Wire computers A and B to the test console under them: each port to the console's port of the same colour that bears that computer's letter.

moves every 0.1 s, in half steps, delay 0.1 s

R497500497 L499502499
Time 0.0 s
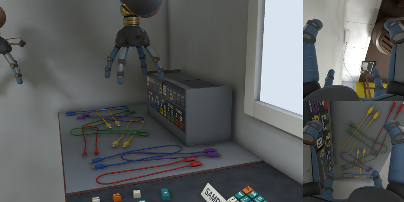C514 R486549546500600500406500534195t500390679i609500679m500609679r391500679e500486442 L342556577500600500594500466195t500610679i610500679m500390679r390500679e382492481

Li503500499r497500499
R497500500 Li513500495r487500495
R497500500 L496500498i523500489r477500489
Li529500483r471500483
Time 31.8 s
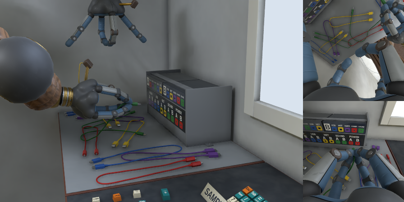C514 R485566501590523538513569429001t500490679i511500678m500511679r490500679e452524376 L465522545500600500540500408020t500520663i644500659m500480662r356500660e405464457

R582510519 L518500469500566500500e505488509
R573508521 L518500469499568499500e505488509
R559506518 L518500469499568499500e507488510
R542504512 L518502469500566500500e507490510
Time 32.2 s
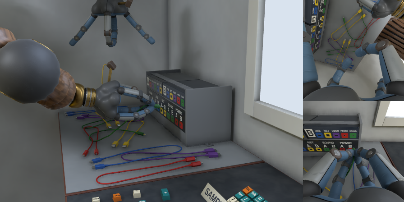C514 R503569504592523531508569428001t500490679i510500678m500511679r490500679e453523381 L469522539500600500489500401020t500520663i644500659m500480662r356500660e403461455

R523502506 L516500468500566500500e507488510
L516500468500568500500e507488510
L518500469501568499500e507488510
L518500469500566500500e508490511
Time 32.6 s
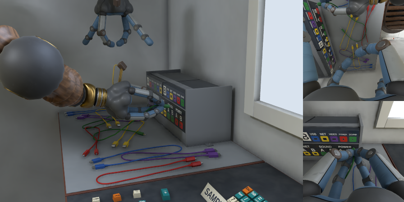C514 R509569506592523531508569428001t500490679i511500678m500511679r490500679e454522383 L473522532500600500442500419020t500520663i644500659m500480662r356500660e401459454

L518500469500566500500e510488513
L518502472500564500500e510490513
L515502475499556499500e510490513
L510500479499544499500e511490514
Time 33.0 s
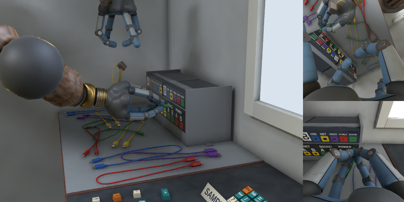C514 R509569506592523532508569428001t500490679i511500678m500511679r490500679e454522382 L477522526500600500409500458020t500520663i644500659m500480662r356500660e400458453

L505500487500524500500e511492514
hold
hold
hold
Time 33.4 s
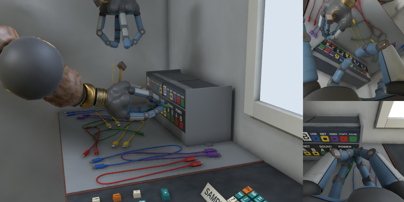C514 R509569506592523532508569428001t500490679i511500678m500511679r490500679e454523382 L479522524500600500403500478020t500520663i644500659m500480662r356500660e400457453

R510500502503500494500
R521500508504500490500
R529500511505500487500
R529500511505502487500
